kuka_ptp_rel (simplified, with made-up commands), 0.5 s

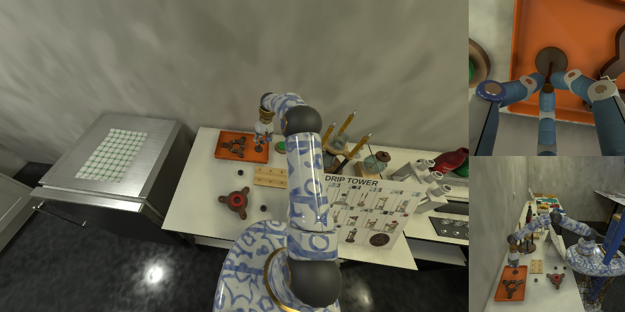R joints -7 58 5 65 -5 57 -60, 649 106 75, 1 1 -100, 30 95 1, 7, tips 0 -11 146, 11 6 146, -10 6 146. Torso joints 579. Base. Head 8 53. Camera 13 161 775, 59 8 -80, 14 -99 0

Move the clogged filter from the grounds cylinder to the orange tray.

PTP_REL {A1 -0.01, A2 -0.24, A3 0.02, A4 -0.02, A5 0.00, A6 0.24, A7 0.03}
GRIP(6.7)
SET_thumb({thumb_x 0.0, thumb_y 3.4, thumb_z -3.3})
SET_index({index_x -4.4, index_y -2.4, index_z -4.4})
SET_middle({middle_x 4.2, middle_y -2.4, middle_z -4.4})
